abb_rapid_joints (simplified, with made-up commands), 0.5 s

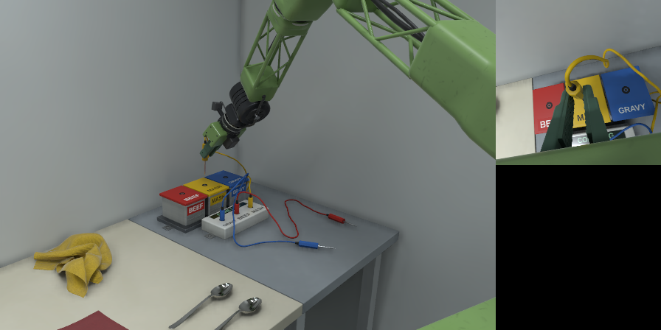R joints 3 61 81 90 16 -107, 1152 15 178, 60 24 -76, 35 -94 -2, 15. Torso joints 865. Base. Camera -143 628 662, 81 -48 -34, -50 -87 3
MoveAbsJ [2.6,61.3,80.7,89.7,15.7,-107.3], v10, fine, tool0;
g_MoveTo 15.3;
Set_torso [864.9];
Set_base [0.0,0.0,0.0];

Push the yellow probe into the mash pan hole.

MoveAbsJ [2.2,62.4,80.6,93.6,14.1,-111.0], v40, fine, tool0;
g_MoveTo 0.0;
Set_base [0.1,0.2,0.0];
